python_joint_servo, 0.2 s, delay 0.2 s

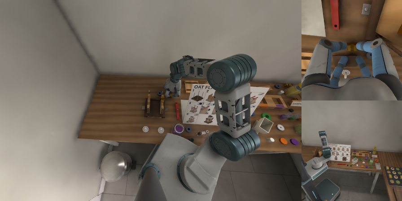R joints 12 -70 38 98 0 44 -24, 440 318 60, 0 -1 -100, 14 99 -1, 41, tips 0 -30 157, 30 0 157, 0 30 157, -30 0 157. Torso joints 585. Base. Head 34 62. Camera -6 200 758, 39 26 -88, 56 -83 0
arm.servo_j([0.205, -1.224, 0.656, 1.715, 0.003, 0.775, -0.411])
arm.gripper.move(0.041)
arm.move_thumb(0.000, -0.030, 0.157)
arm.move_index(0.030, 0.000, 0.157)
arm.move_middle(0.000, 0.030, 0.157)
arm.move_ring(-0.030, 0.000, 0.157)
torso.move(0.585)
base.move(0.000, 0.000, 0.000)
head.move(0.592, 1.081)

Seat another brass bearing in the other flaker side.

arm.servo_j([0.203, -1.227, 0.670, 1.718, 0.006, 0.752, -0.412])
arm.move_thumb(0.000, -0.029, 0.157)
